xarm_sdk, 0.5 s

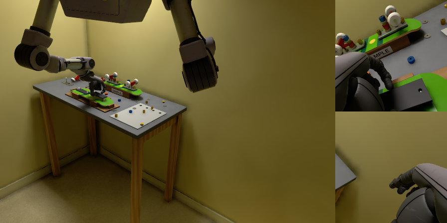R 306 -329 1006, 0 0 -100, 100 0 0, 96, tips 15 -12 123, 26 105 124, 5 106 125, -16 106 122, -40 102 103. L 264 246 836, -3 -14 -99, -100 9 1, 18, tips 15 -23 108, 23 -68 109, 5 -45 65, -12 -42 58, -28 -40 52. Base. Camera -774 -517 1348, 86 28 -43, 34 -94 8
right.set_servo_cartesian([306.4, -329.3, 1005.9, -180.0, 0.0, 90.0])
right.set_gripper_position(850)
right.move_thumb(15.0, -12.0, 123.1)
right.move_index(25.9, 105.4, 124.4)
right.move_middle(5.0, 106.3, 125.3)
right.move_ring(-16.1, 106.2, 121.7)
right.move_little(-39.7, 102.0, 103.2)
left.set_servo_cartesian([264.2, 246.0, 836.4, 179.2, -8.3, -95.0])
left.set_gripper_position(160)
left.move_thumb(15.0, -23.2, 108.4)
left.move_index(22.8, -67.9, 109.3)
left.move_middle(5.0, -44.6, 64.8)
left.move_ring(-11.6, -41.8, 57.8)
left.move_little(-27.6, -39.8, 52.2)
base.move(0.0, 0.0, 0.0)

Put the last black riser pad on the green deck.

left.set_servo_cartesian([264.6, 245.6, 831.5, 179.2, -8.3, -95.0])
left.set_gripper_position(27)
left.move_thumb(15.4, -27.0, 107.3)
left.move_index(22.9, -64.8, 107.9)
left.move_ring(-11.5, -41.8, 57.7)
left.move_little(-27.2, -39.0, 52.2)
